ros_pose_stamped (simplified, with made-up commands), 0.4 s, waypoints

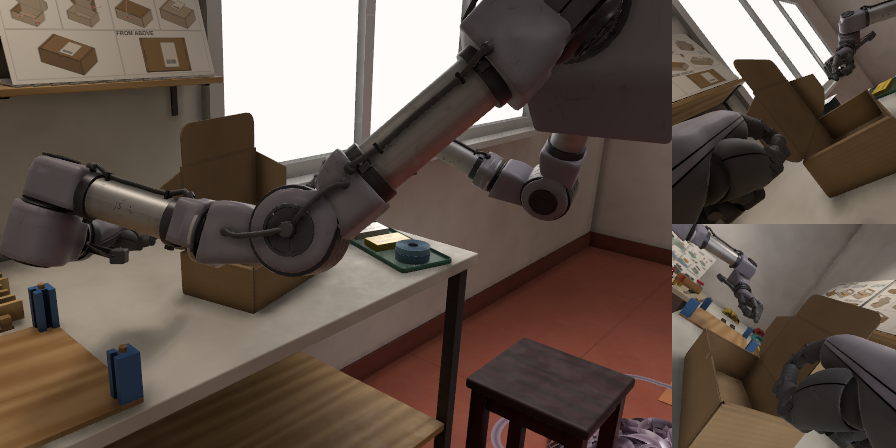R 509 -158 115, 27 49 -83, 41 72 56, 0, tips 33 79 94, 26 110 121, 5 40 64, -11 38 58, -27 36 55. L 596 264 115, 15 -52 -84, -26 80 -54, 0, tips 35 -88 97, 27 -113 120, 5 -40 65, -11 -36 62, -27 -36 58. Base. Camera -89 908 472, 45 -84 -31, -88 -48 3
right_pose: {position: {x: 0.5092, y: -0.1579, z: 0.1151}, orientation: {x: 0.245, y: 0.925, z: 0.282, w: 0.074}}
right_gripper: {position: 0.0000}
right_thumb: {thumb_x: 0.0329, thumb_y: 0.0785, thumb_z: 0.0944}
right_index: {index_x: 0.0264, index_y: 0.1099, index_z: 0.1209}
right_middle: {middle_x: 0.0050, middle_y: 0.0400, middle_z: 0.0639}
right_ring: {ring_x: -0.0113, ring_y: 0.0378, ring_z: 0.0584}
right_little: {little_x: -0.0269, little_y: 0.0364, little_z: 0.0547}
left_pose: {position: {x: 0.5958, y: 0.2642, z: 0.1153}, orientation: {x: -0.149, y: 0.947, z: -0.281, w: 0.035}}
left_gripper: {position: 0.0000}
left_thumb: {thumb_x: 0.0347, thumb_y: -0.0878, thumb_z: 0.0967}
left_index: {index_x: 0.0267, index_y: -0.1127, index_z: 0.1202}
left_middle: {middle_x: 0.0050, middle_y: -0.0400, middle_z: 0.0649}
left_ring: {ring_x: -0.0111, ring_y: -0.0364, ring_z: 0.0624}
left_little: {little_x: -0.0266, little_y: -0.0355, little_z: 0.0584}
base: {forward: 0.0000, left: 0.0000, turn_left: 0.000}

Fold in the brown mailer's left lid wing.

right_pose: {position: {x: 0.5093, y: -0.1572, z: 0.1149}, orientation: {x: 0.245, y: 0.925, z: 0.282, w: 0.072}}
right_thumb: {thumb_x: 0.0339, thumb_y: 0.0792, thumb_z: 0.0946}
right_index: {index_x: 0.0268, index_y: 0.1106, index_z: 0.1210}
right_middle: {middle_x: 0.0050, middle_y: 0.0401, middle_z: 0.0644}
right_ring: {ring_x: -0.0110, ring_y: 0.0378, ring_z: 0.0584}
right_little: {little_x: -0.0268, little_y: 0.0364, little_z: 0.0546}
left_pose: {position: {x: 0.5957, y: 0.2642, z: 0.1152}, orientation: {x: -0.149, y: 0.947, z: -0.281, w: 0.035}}
left_thumb: {thumb_x: 0.0331, thumb_y: -0.0783, thumb_z: 0.0944}
left_index: {index_x: 0.0269, index_y: -0.1096, index_z: 0.1210}
left_middle: {middle_x: 0.0050, middle_y: -0.0407, middle_z: 0.0636}
left_ring: {ring_x: -0.0110, ring_y: -0.0375, ring_z: 0.0582}
left_little: {little_x: -0.0267, little_y: -0.0357, little_z: 0.0546}
base: {forward: -0.0093, left: 0.0344, turn_left: -0.026}
